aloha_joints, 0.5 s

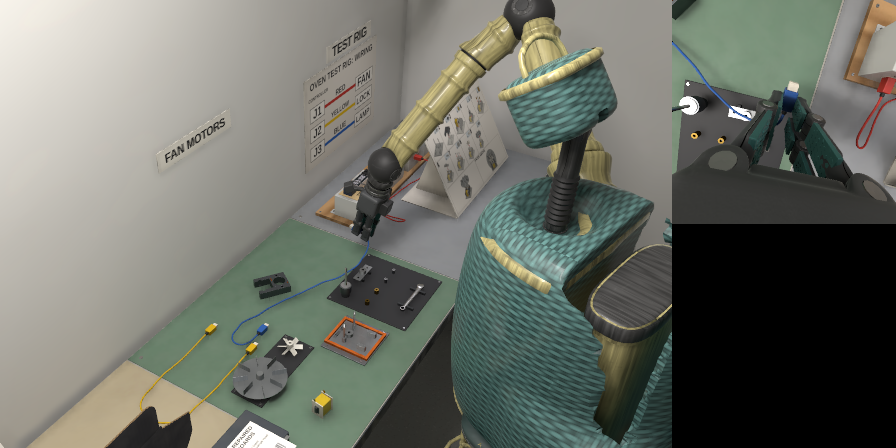R joints 133 28 29 126 88 37 72, 643 -146 111, 24 4 -97, 21 -98 2, 15. Torso joints 696. Base. Camera -414 1018 1276, 57 -57 -59, -70 -71 1
[2.329, 0.490, 0.514, 2.192, 1.538, 0.646, 1.255, 0.13, 0.696, 0.000, 0.000, 0.000]

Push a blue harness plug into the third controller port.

[2.321, 0.662, 0.431, 2.024, 1.817, 0.786, 0.727, 0.00, 0.696, 0.000, 0.000, 0.000]
